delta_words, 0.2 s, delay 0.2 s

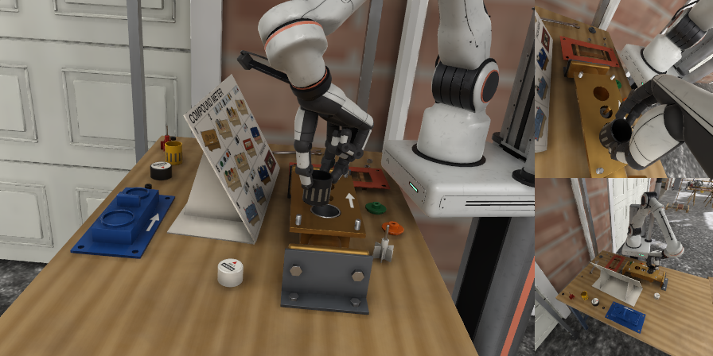R 117 336 800, -1 100 0, 71 1 70, 43, tips 22 33 176, 34 97 178, 8 97 178, -14 60 80, -31 60 72. Base. Camera 516, 2 40 92, 100 -6 0

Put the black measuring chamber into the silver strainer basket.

R right 21 down 9 away 3 cw 2 tipright 1 close 15t500516496i499492498m500492498r500500500l501500500 B500500500
